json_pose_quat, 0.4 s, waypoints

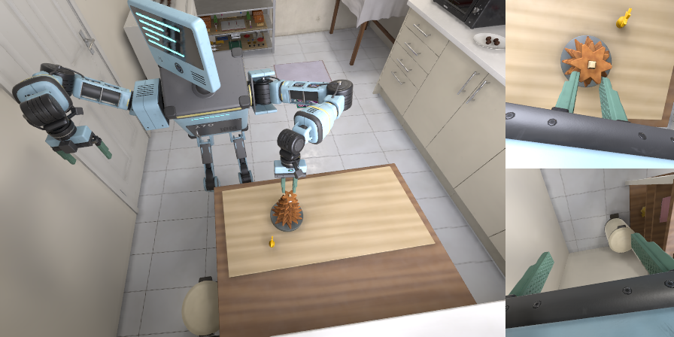R 392 -407 1152, 0 0 -100, 0 100 0, 110. L 533 261 967, 33 -5 -94, -15 -99 -1, 29. Base. Camera 973 90 1769, -57 5 -82, 16 99 -5
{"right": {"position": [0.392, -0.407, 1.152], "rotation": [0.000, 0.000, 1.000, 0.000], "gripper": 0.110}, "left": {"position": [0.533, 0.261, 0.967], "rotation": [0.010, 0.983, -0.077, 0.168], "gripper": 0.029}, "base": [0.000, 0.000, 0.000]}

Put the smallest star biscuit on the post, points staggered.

{"left": {"position": [0.533, 0.261, 0.956], "rotation": [0.011, 0.983, -0.077, 0.168], "gripper": 0.024}}
